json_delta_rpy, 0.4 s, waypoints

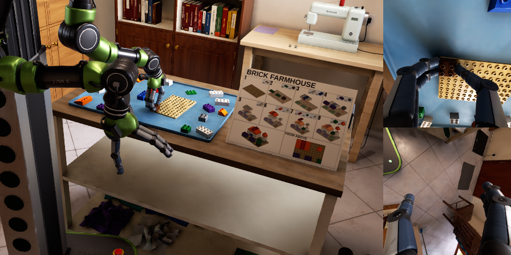R 307 -228 215, 52 -2 -86, 86 -3 52, 126, tips 0 -75 146, 12 74 147, -12 74 147. L 250 462 33, -2 -4 -100, 42 91 -4, 25, tips 0 21 143, 12 -21 146, -12 -21 146. Base. Camera 440 -1108 817, -1 87 -49, 100 5 7

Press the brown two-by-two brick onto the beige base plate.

{"right": {"position": {"x": 0.3, "y": 0.9, "z": 0.6}, "rotation": {"roll": -0.1, "pitch": 0.0, "yaw": 0.0}, "index": {"index_x": 0.0, "index_y": -0.1, "index_z": 0.0}, "middle": {"middle_x": 0.0, "middle_y": -0.1, "middle_z": 0.0}}, "left": {"position": {"x": -0.6, "y": -1.3, "z": 1.1}, "rotation": {"roll": 0.3, "pitch": -0.2, "yaw": 0.0}, "grip": 0.09, "thumb": {"thumb_x": 0.0, "thumb_y": -1.0, "thumb_z": 0.0}, "index": {"index_x": 0.0, "index_y": 0.9, "index_z": 0.1}, "middle": {"middle_x": 0.0, "middle_y": 0.9, "middle_z": 0.1}}, "base": {"forward": 0.1, "left": -0.3, "turn_left": -0.1}}
